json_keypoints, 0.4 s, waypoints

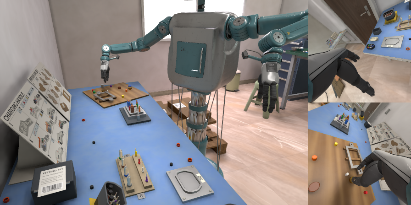R 320 -579 102, 0 1 -100, 81 59 1, 17, tips 15 25 124, 16 69 126, 6 44 74. L 372 499 248, 0 0 -100, -86 -50 0, 96, tips 15 12 123, 21 -106 124, 4 -106 125. Base. Camera 1148 714 554, -66 -64 -39, -69 72 -2
{"right": {"points": [319.1, -579.8, 221.6, 304.8, -589.4, 101.5, 334.4, -567.6, 101.8], "thumb": [14.7, 24.6, 124.2], "index": [15.5, 69.3, 125.5], "middle": [6.1, 43.6, 74.4]}, "left": {"points": [372.0, 499.9, 368.1, 322.3, 470.2, 248.0, 422.5, 528.7, 248.1], "thumb": [15.2, 12.0, 123.1], "index": [21.2, -105.7, 124.2], "middle": [4.1, -106.2, 125.3]}, "base": [0.0, 0.0, 0.000]}

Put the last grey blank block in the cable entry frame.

{"right": {"points": [300.4, -673.6, 206.0, 284.1, -683.3, 86.1, 315.8, -664.4, 85.9], "thumb": [14.9, 24.5, 124.2], "index": [15.4, 69.5, 125.5], "middle": [5.7, 43.6, 73.9]}, "left": {"points": [372.3, 499.7, 368.0, 322.6, 470.1, 248.0, 422.8, 528.6, 248.1]}}
